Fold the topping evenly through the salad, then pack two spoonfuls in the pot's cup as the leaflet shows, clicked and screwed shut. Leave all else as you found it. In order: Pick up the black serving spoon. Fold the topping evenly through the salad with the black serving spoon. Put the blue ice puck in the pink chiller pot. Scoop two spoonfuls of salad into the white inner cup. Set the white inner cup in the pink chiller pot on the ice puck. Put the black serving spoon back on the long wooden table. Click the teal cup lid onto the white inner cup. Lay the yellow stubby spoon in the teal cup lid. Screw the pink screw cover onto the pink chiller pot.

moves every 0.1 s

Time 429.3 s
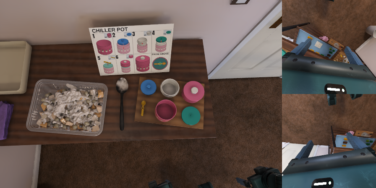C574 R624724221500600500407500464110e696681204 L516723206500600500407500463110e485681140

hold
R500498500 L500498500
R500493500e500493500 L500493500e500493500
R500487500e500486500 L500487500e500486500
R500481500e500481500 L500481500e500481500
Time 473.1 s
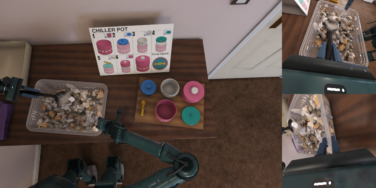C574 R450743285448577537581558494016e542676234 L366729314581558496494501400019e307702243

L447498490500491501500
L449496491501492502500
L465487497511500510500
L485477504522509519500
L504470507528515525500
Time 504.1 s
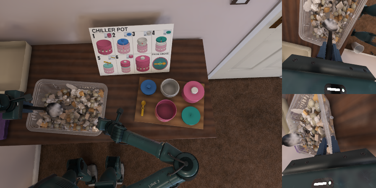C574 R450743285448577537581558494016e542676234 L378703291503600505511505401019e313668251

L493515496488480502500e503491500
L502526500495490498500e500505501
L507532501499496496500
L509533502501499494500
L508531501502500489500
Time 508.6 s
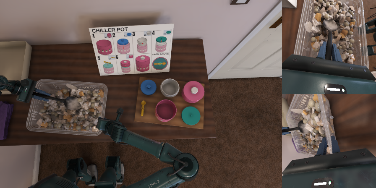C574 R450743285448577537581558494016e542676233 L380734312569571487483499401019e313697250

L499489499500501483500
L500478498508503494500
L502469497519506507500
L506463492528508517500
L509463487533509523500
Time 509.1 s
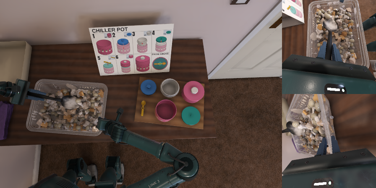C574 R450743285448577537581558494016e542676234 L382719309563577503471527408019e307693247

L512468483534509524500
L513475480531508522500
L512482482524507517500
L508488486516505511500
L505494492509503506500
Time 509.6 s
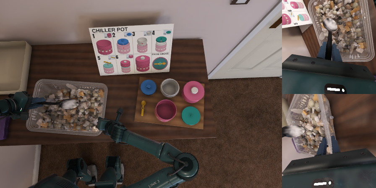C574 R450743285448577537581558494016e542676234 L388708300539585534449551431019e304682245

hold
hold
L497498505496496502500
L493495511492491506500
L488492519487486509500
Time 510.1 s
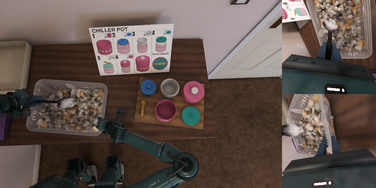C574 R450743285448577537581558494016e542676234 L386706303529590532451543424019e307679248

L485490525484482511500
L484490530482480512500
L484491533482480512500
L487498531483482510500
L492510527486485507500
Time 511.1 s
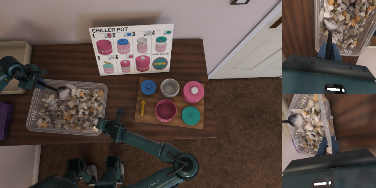C574 R450743285448577537581558494016e542676234 L381719323509599496484498401019e334676264

L509524499499500484500
L510522498498500480500
L514525499498500478500
L515524499497499476500
L513522499494498474500
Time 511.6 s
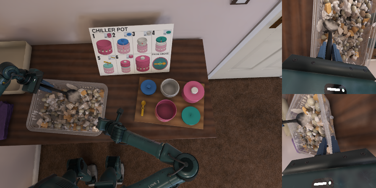C574 R450743285448577538581558494016e542676233 L385731322543590491485498401019e328688261

L508516500493497474500
L507508500492497474500
L506500499492497475500
L502494499494498479500
L490489495497498484500
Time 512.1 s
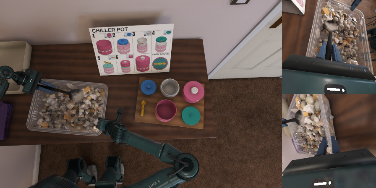C574 R450743285448577537581558494016e543676233 L386732322575564484487491401019e327700258

L476489486499496489500
L464492477499494493500
L455496471499493497500
L451498468500492500500
L450498466500492501500
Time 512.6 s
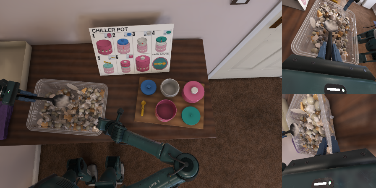C574 R450743285448577537581558494016e543676233 L366729310581558493498491400019e304704241

L451497466500493501500
L452496468501494502500
L464489478508499508500
L485479493520509518500
L504472504527516525500
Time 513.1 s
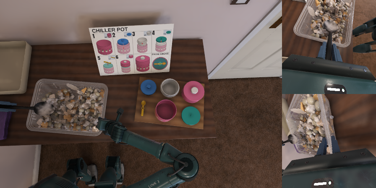C574 R450743285448577537581558494016e542676233 L347722297569572507497512401019e290697221

L515469505530518527500
L519472501529518526500
L520476497527517524500
L518482496522514519500
L513488495515510513500
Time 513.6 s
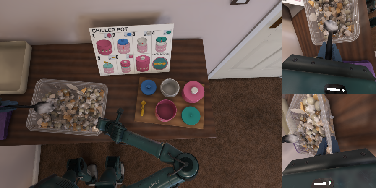C574 R450743285448577537581558494016e542676234 L357709296538587531456546423019e291690226

L508494496508506507500
L503498498503502503500
hold
L499500500500500500500
hold
L504499498498497501500
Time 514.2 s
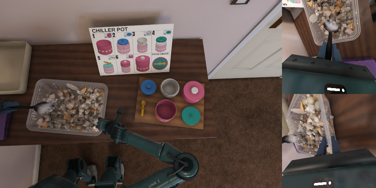C574 R450743285448577537581558494016e542676233 L358708295535587534451548427019e291689227

L512497494494491503500
L522494489489485506500e517488529
L531491484485478508500
L538490483481473510500e538473549
L543490483479469511500e547457547
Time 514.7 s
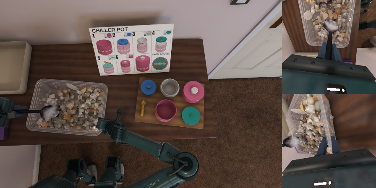C574 R450743285448577537581558494016e542676234 L372704288515597520475523406019e303682244

L540496486481472510500e543454534
L532508491486479505500e531468519
L523520496491487500500e517489510
L516527499496494497500e506505505
L512531499499498494500e499517502
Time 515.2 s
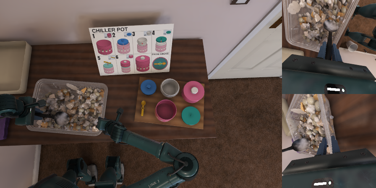C574 R450743285448577537581558494016e542676234 L388711284504600499507499400019e318669255

L509532500500500492500e494522499
L508530500500500488500e487528494
Re500501500 L508527499500501483500e480533488
L509526498500501478500
L509525497500501476500
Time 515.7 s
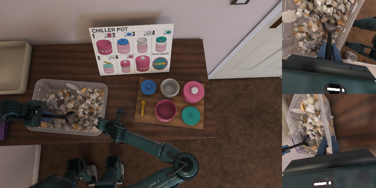C574 R450743285448577537581558494016e542676233 L392725285529596501508499400019e310683250

L509523498500501474500
L507521498500501470500
L505516498501502468500
L500510499501502469500
L494501499501501475500
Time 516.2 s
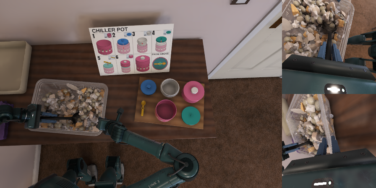C574 R450743285448577537581558494016e543676233 L393735284567574502506497400019e298700234

L487491499501500483500
L480485500501499490500
L474483501500500494500
L468485507500500497500
L462492516500499499500
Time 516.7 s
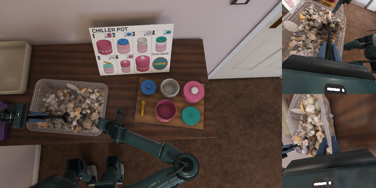C574 R450743285448577537581558494016e542676233 L381728286582557502505497400019e292700223

L458497523500498500500
L456499526500498500500
L456500527500498500500e501495504
L456500528500498500500
L456499528501498501500
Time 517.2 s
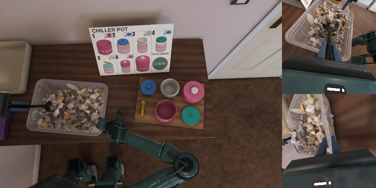C574 R450743285448577537581558494016e542676233 L357728300582557505508496400019e292698225

L457499528503499503500
L468491525510504509500
L488480520520511518500
L505471514527516524500
L516469507530518527500
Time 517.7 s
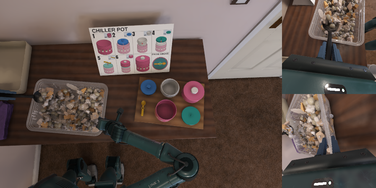C574 R450743285448577537581558494016e542676234 L345720311567573512492523403019e295693232

L520472501530518526500
L520476496527517523500
L518482494521514518500
L514488494515510512500
L508494496509506507500
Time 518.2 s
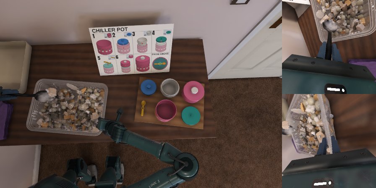C574 R450743285448577537581558494016e542676234 L355708310540585534452551428019e294686232

hold
hold
hold
hold
hold
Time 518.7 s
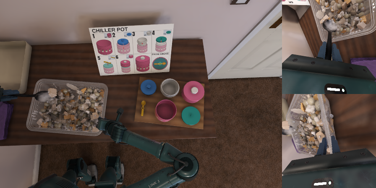C574 R450743285448577537581558494016e542676234 L356708309539585536450552431019e294686232

hold
L500500499501500500500
hold
hold
hold
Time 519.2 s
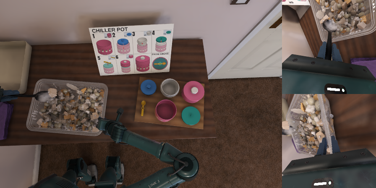C574 R450743285448577537581558494016e542676234 L356708309539585536450553432019e293686231

hold
L499497493496495503500
L499494485492490506500
L500491478489484510500
L501489472485479512500
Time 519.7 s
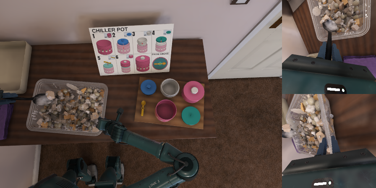C574 R450743285448577537581558494016e542676234 L356706303526591532457541420019e295682233

L502487469480474515500e517476523
L503488468478471517500e522466525
L503494474480472516500e521462519
L502502480483477512500e517466511
L502515488489485505500e508480503
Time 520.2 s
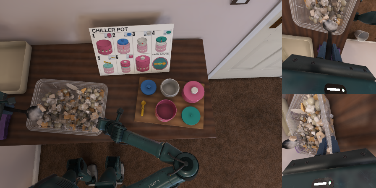C574 R450743285448577537581558494016e542676234 L357702289492600500496500400019e304666243

L503527494495493499500e501495499
L504533497498497496500
L505532499499499493500
L504530500500500487500
L503527500500500482500
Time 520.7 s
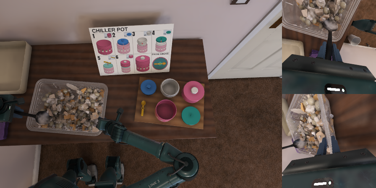C574 R450743285448577537581558494016e542676234 L359718287502600495503495400019e301670241

L504525499499501478500
L507527499500501476500
L509529499500500475500
L511530498499501475500
L507522498501502474500
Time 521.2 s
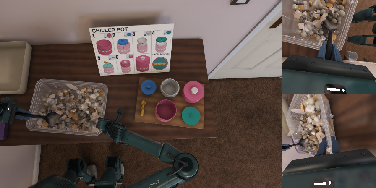C574 R450743285448577537581558494016e542676233 L362730287543590494500493400019e293682230

L502513499504502474500
L501505499504502476500
L501498501504502478500
L500491503502501482500
L500488507501499486500
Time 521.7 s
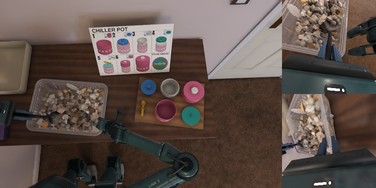C574 R450743285448577537581558494016e542676234 L362732287576565497496500400019e289690221

L504490519500497491500
L509492531500495496500
L513494539500494500500
L514494540503495503500
L513486534513502510500
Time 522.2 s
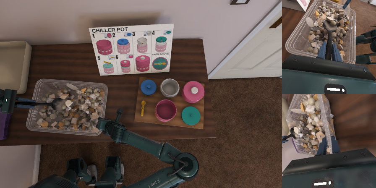C574 R450743285448577537581558494016e542676234 L367728304580560504503501400019e295692232

L512476526523510519500
L515470515528516525500e511469519
L517470506530518527500
L520472500530518527500
L523475495526516526500
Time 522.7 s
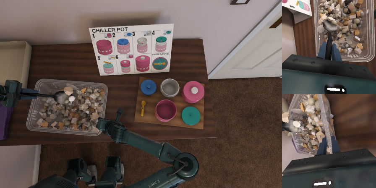C574 R450743285448577537581558494016e542676234 L376713311549584523466543417019e301678241

L524478494510503524500
L522481495493485521500
L521483501480471517500
L519487506474465515500e567467534
L518497508475467511500e564480527
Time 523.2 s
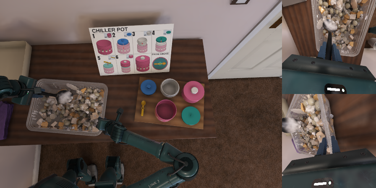C574 R450743285448577537581558494016e542676234 L388704310509599513479515403019e325660257

L517508508481474507500
L513520506489485502500
L511528504496493497500
L510532501499498494500
L508532500500500492500
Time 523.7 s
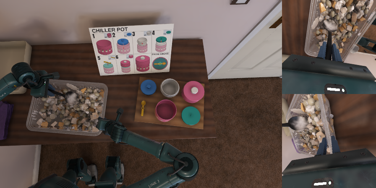C574 R450743285448577537581558494016e542676234 L395713313504600494505494400019e339665264

L504530500500500485500
L500529499500500477500
L499529499501501471500
L501530499502501468500
L502525499503502466500
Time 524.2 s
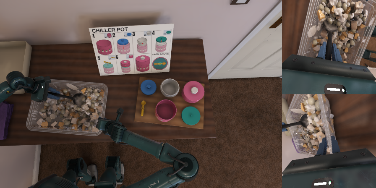C574 R450743285448577537581558494016e542676233 L395730313544590496503494400019e322682258

L503518498505503466500
L501508498504502470500
L496497498502502476500
L487487500502501483500
L480482500501500489500
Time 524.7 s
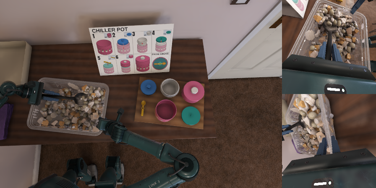C574 R450743285449577537581558493017e542676233 L391734313578562498498500400019e311699248

L473482496500499494500
L467487489
L461493480500498499500
L456497473500497500500
L453500471500497500500
